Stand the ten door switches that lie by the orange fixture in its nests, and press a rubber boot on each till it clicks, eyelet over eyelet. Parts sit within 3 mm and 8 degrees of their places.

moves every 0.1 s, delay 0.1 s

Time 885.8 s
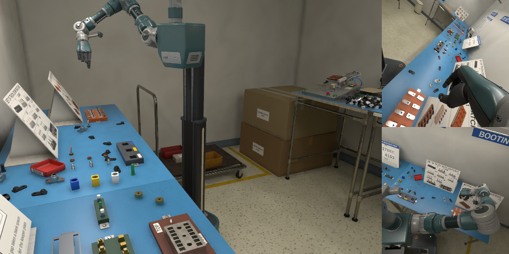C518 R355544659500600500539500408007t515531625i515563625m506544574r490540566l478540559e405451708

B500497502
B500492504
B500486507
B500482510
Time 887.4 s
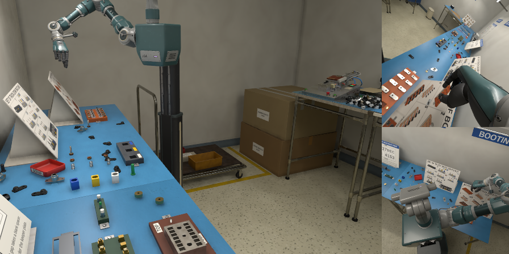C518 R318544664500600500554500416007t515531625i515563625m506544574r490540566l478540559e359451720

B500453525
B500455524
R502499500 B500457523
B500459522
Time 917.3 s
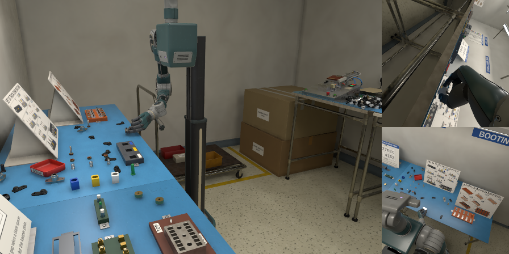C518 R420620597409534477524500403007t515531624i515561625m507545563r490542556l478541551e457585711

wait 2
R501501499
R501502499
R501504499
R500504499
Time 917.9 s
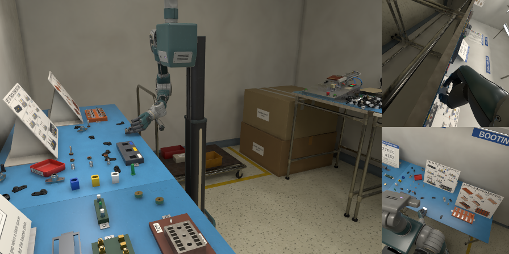C518 R420621596409534477524500403007t515531624i515561625m507545563r490542556l478541551e457585711

R500503499
R501500499
hold
R500500500
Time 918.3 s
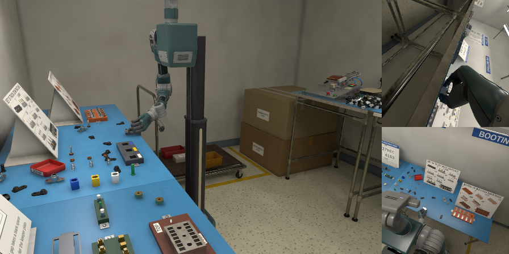C518 R420621596409534477524500403007t514531624i515561625m507545563r490542556l478541551e457585711

R500500500
hold
hold
Rt502511497i502489497r500501500
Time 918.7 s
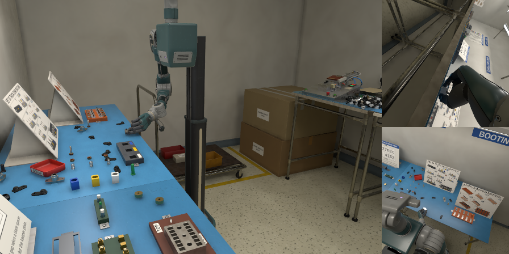C518 R420621597409534477524500403007t515531624i515561625m507545563r490542556l478541551e457585711

Rt501504499i501496499
Rt500499500i500501500r500499500
Rt500499500r500499500
Rt500498500i500501500
Rt500498500i500502500
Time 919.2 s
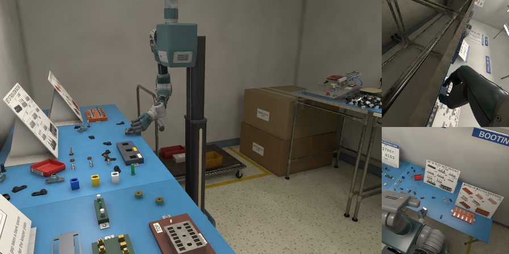C518 R420621597409534477524500403010t515529624i515563625m507545563r490542556l478541551e457585711

Rt500496500i500505500m500500501r500500501l500500501
Rm500500502r500500503l500499501
Rm500498507r500499503l500499504
Rm499498508r500499507l501497505
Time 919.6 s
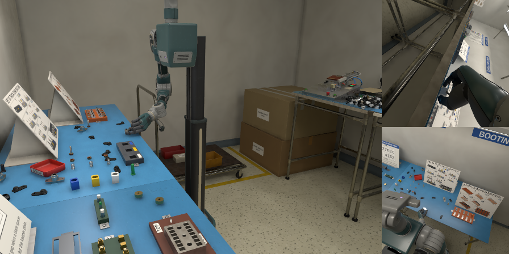C518 R420621597409534477524500403016t515525624i515567625m507545564r490542557l478541551e457585711

R502500499m499499507r500499505l501499506
R509498501499500500500m500500502r500500504
R518495504499500498500m500501502r500500502l500501503
R518484505502501491500r500500502l500500502
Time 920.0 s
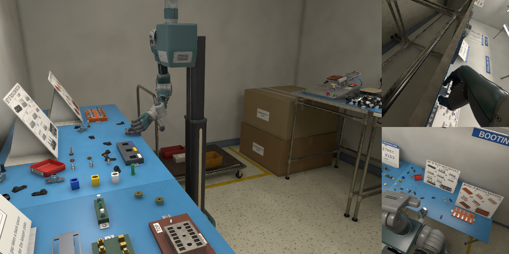C518 R421621597409534477525500403016t515525624i516569625m506543572r490540564l479539558e458585711

R512473503504500484500
R506478500503499487500m500500501r500500501
R503491499502499494500m500500501
hold
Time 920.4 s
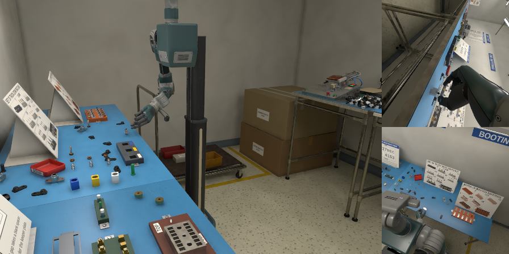C518 R427613598415549478525499403016t515525624i516569625m506543573r490540566l478539560e460584714

hold
hold
R500500498
R499497496498499500500
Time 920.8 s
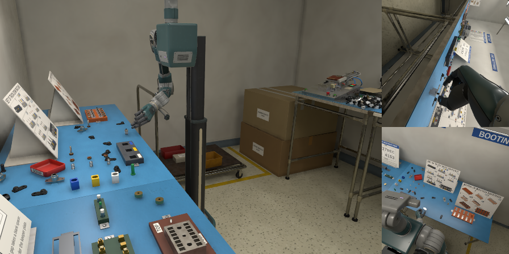C518 R427613598416550478525499403016t515525624i516569625m506543574r490540566l478539560e460584714

R498493492496498501500e491501499
R497489488493496501500e485501498
R496486484491494501500e480501498
R497482481490492501500e477501497
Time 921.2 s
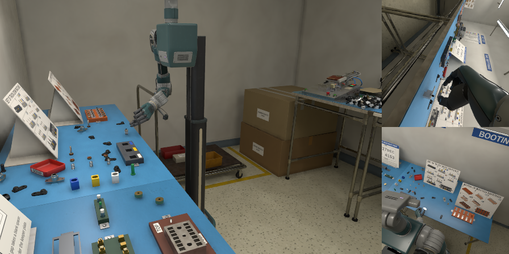C518 R426610594417547471529493404016t515525624i516569625m506543574r490540566l478539560e456584713

R498478478488490501500e473500496
R499475477487488501500e468499495
R501473477487486500500e464497495
R503471477487483500500e461495495
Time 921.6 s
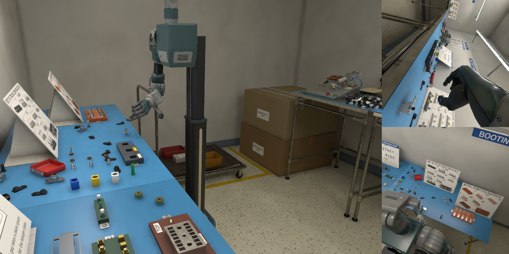C518 R425600585422540452543477413016t515525624i516569625m506543574r490540566l478539560e445584711

R507470479487481500500e458492494
R510471482488479499500e455489495
R512472486490477499500e453486494
R514474490493475499500e453482495
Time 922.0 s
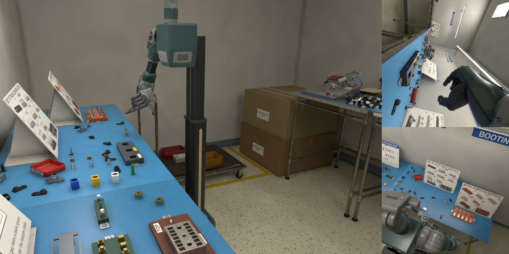C518 R429587576440529426564462433016t515525624i516569625m506543574r490540566l478539560e428581709

R516477496496474499500e453477495
R516481502500473499500
R515486508504473499500
R514490513507473499500
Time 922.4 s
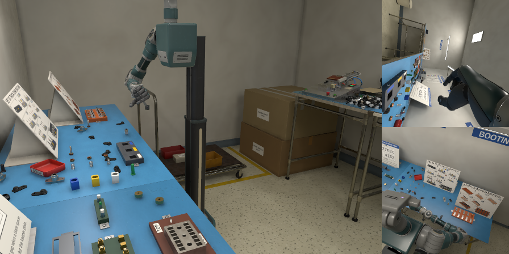C518 R436578575472527408583459463016t515525624i516569625m506543574r490540566l478539560e408572706

R510495519511474500500e461464499
R505499525514476501500e465462501
R500501529517478502500e467459502
R496502533520480503500e470457502
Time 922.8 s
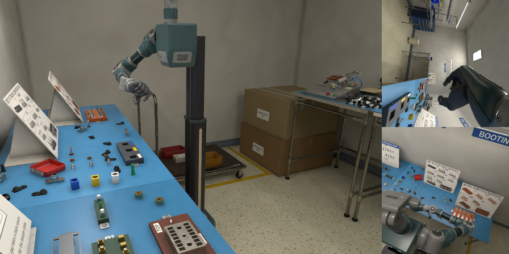C518 R440577584505542410592463488016t515525624i516569625m506543574r490540566l478539560e391557706

R490503536522483504500
R486503538524486505500
R482501539525489505500
R479499539525492506500
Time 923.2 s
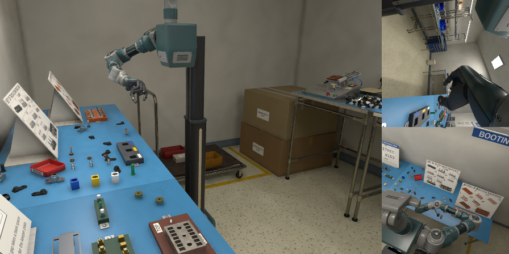C518 R435579600521569431596471500016t515525624i516569625m506543574r490540566l478539560e380538707

R477496539524494507500
R477494538524496507500
R476493536523498507500
R477492534521500507500e498468508
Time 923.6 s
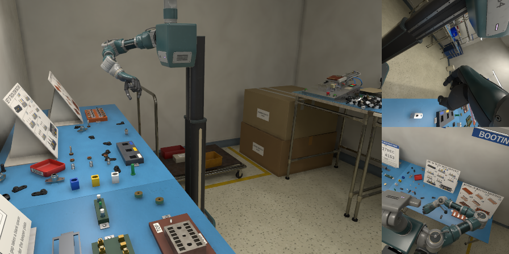C518 R425579618517590460598481498016t515525624i516569625m506543574r490540566l478539560e376522711

R479490531519501507500e499469508
R482489528517501507500e500472507
R484489524515502506500
R487490521513502505500
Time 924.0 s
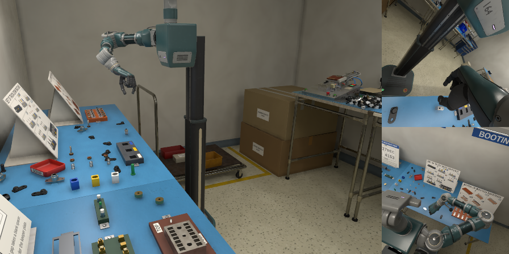C518 R415575632507599485599492493016t515525624i516569625m506543574r490540566l478539560e375509714

R490492517511502505500
R493494513508501504500
R495495508505501503500
R498497504503501501500
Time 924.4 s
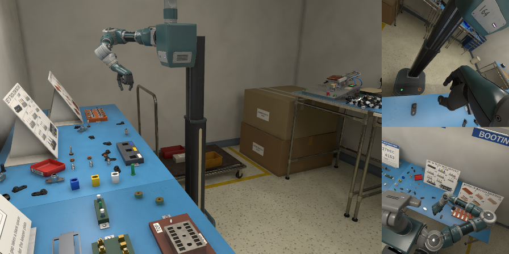C518 R410572640501600498600499490016t515525624i516569625m506543574r490540566l478539560e376503716

hold
hold
hold
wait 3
R503499500
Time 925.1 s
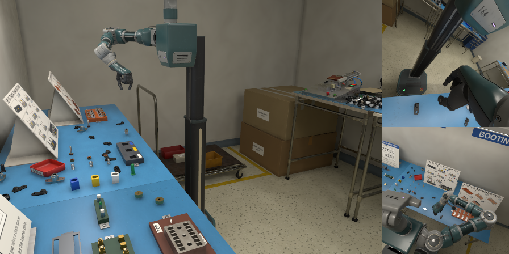C518 R409571640500600500599500489016t515525624i516569625m506543574r490540566l478539560e376503717

hold
hold
R501501497
R504508485500497501500
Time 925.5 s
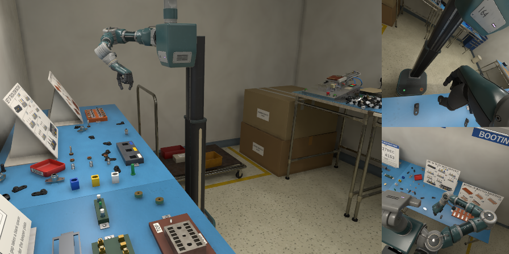C518 R410571641500600500599500490016t515525624i516569625m506543574r490540566l478539560e376503717

R507517470500493501500e485506460
R509525459500491501500
R509532454500490500500
R510536454500489500500
